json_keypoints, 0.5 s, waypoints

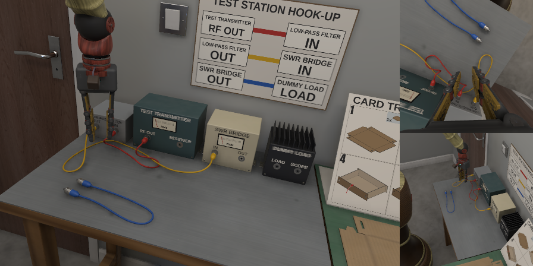R 602 82 101, 1 0 -100, -57 82 0, 30. Camera 21 -377 495, 85 27 -46, 35 -93 11
{"arm": {"points": [601.1, 81.7, 221.3, 616.5, 61.0, 101.4, 588.1, 102.4, 101.2]}}

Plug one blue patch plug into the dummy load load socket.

{"arm": {"points": [514.5, 51.7, 206.6, 539.1, 46.2, 86.6, 490.0, 56.9, 86.6]}}
